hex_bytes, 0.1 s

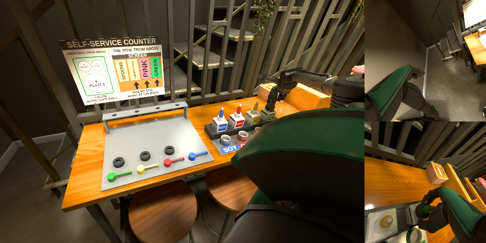R 455 409 695, 1 100 -1, 39 0 92, 42, tips 13 16 124, 24 73 126, 7 73 126, -10 41 59, -22 41 54. L -492 -13 -126, 0 100 0, 71 0 -71, 96, tips 15 12 123, 21 -106 124, 4 -106 125, -13 -107 122, -28 -104 102. Base. Head -45 36. Camera 524, 0 59 81, 100 -1 0

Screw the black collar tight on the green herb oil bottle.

8008008007FF80A659C70800800800800800800800800800800800800800800800800800800800800800000800800800800800800800800800800800800800800800800800800800800
